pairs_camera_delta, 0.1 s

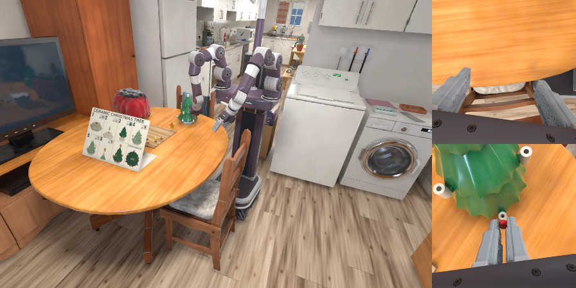R -172 -220 1816, -21 45 87, 93 -18 31, 12. L 23 -99 1341, -45 65 61, 60 -29 75, 94. Base. Camera 822, 6 -86 -50

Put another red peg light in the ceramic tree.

R: position x=+0 y=-1 z=+1 grip=-12 | L: position x=+0 y=+0 z=+0 | base forward=+0 left=+0 turn_left=+0.0
